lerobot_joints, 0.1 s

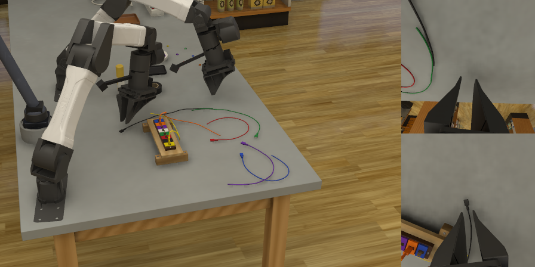R joints 56 43 69 80 88 11, 248 6 35, -14 -14 -98, -71 70 0, 18. L joints 16 42 68 51 91 6, 527 164 32, 32 -8 -94, 18 98 -2, 24. Camera 283 -1601 960, 10 85 -52, 99 -12 0
{"right_j1.pos": 56.1, "right_j2.pos": 42.7, "right_j3.pos": 68.6, "right_j4.pos": 79.9, "right_j5.pos": 87.8, "right_j6.pos": 10.6, "right_grip.pos": 24, "left_j1.pos": 16.0, "left_j2.pos": 41.7, "left_j3.pos": 67.7, "left_j4.pos": 51.2, "left_j5.pos": 90.9, "left_j6.pos": 5.8, "left_grip.pos": 32}

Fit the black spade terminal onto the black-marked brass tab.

{"right_j1.pos": 56.1, "right_j2.pos": 42.9, "right_j3.pos": 68.8, "right_j4.pos": 79.7, "right_j5.pos": 87.8, "right_j6.pos": 10.6, "right_grip.pos": 14, "left_j1.pos": 16.0, "left_j2.pos": 41.7, "left_j3.pos": 67.7, "left_j4.pos": 51.2, "left_j5.pos": 90.9, "left_j6.pos": 5.8, "left_grip.pos": 32}
